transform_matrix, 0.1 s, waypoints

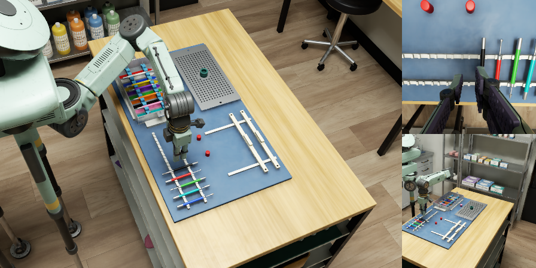R 532 -210 86, 0 2 -100, 0 -100 -2, 20. Base. Camera 186 -983 1289, 30 54 -79, 91 -41 6
matrix: 1.000 0.003 0.001 0.532 0.003 -1.000 0.017 -0.210 0.001 -0.017 -1.000 0.086; gripper: 0.020
base: 0.000 0.000 0.000

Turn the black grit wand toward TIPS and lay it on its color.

matrix: 1.000 0.000 0.003 0.531 0.000 -1.000 0.003 -0.236 0.003 -0.003 -1.000 0.061
